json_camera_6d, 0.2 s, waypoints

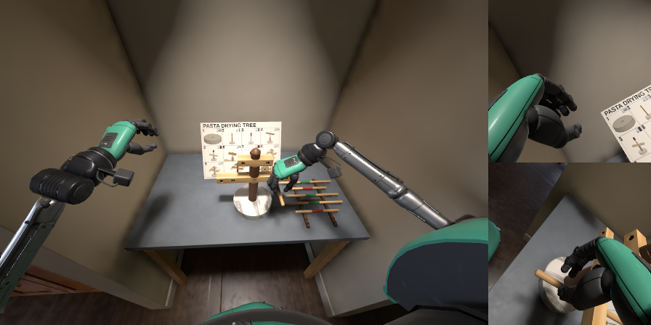R 131 96 574, -2 74 67, -100 3 -6, 19, tips 15 30 125, 24 64 126, 7 64 125, -10 40 66, -22 39 60. L -267 -67 477, 20 -3 98, -4 100 4, 20, tips 15 -30 125, 21 -64 125, 4 -64 125, -12 -65 122, -28 -67 109. Base. Head -15 40. Camera 671, 1 -74 -67
{"right": {"position": [0.131, 0.096, 0.574], "rotation": [0.068, 0.669, -0.740, -0.998, 0.035, -0.061], "gripper": 0.019, "thumb": [0.015, 0.030, 0.125], "index": [0.024, 0.064, 0.126], "middle": [0.007, 0.064, 0.125], "ring": [-0.010, 0.040, 0.066], "little": [-0.022, 0.039, 0.060]}, "left": {"position": [-0.267, -0.067, 0.477], "rotation": [0.979, 0.047, -0.198, -0.039, 0.998, 0.043], "gripper": 0.020, "thumb": [0.015, -0.030, 0.125], "index": [0.021, -0.064, 0.125], "middle": [0.004, -0.064, 0.125], "ring": [-0.012, -0.065, 0.122], "little": [-0.028, -0.067, 0.109]}, "base": [0.000, 0.000, 0.000], "head": [-0.255, 0.706]}

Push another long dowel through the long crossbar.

{"right": {"position": [0.144, 0.092, 0.569], "rotation": [-0.019, 0.656, -0.755, -1.000, -0.027, 0.001], "gripper": 0.011, "thumb": [0.016, 0.035, 0.124], "index": [0.024, 0.061, 0.125], "middle": [0.006, 0.062, 0.125], "ring": [-0.010, 0.041, 0.066], "little": [-0.021, 0.039, 0.060]}, "left": {"position": [-0.267, -0.067, 0.477], "rotation": [0.979, 0.047, -0.198, -0.039, 0.998, 0.043], "gripper": 0.020, "thumb": [0.015, -0.029, 0.125], "index": [0.021, -0.065, 0.126], "middle": [0.004, -0.064, 0.125], "ring": [-0.012, -0.065, 0.122], "little": [-0.027, -0.068, 0.109]}, "base": [0.000, 0.000, 0.000], "head": [-0.256, 0.705]}
